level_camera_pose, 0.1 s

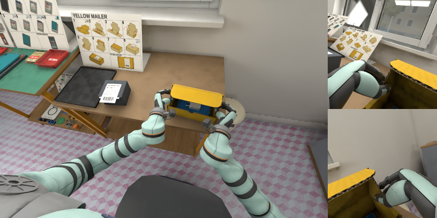R 195 435 270, -15 37 92, 96 -15 22, 1, tips 14 34 104, 20 50 106, 2 45 105. L 8 435 338, 69 37 62, 61 16 -78, 2, tips 15 -34 103, 19 -49 106, 5 -47 108. Base. Head 14 45. Camera 1244, -5 85 52, 100 6 0
R549609318485537592596485522001t500500500i500500500m500500500 L502609334569537562561516422002t500500500i500500500m500500500 B500500500 E500500

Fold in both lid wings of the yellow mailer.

R548611318483536592596484524000t499515494i497484494m502490495 L503612334571536560559516421000t499484493i497515494m499512494 E499500
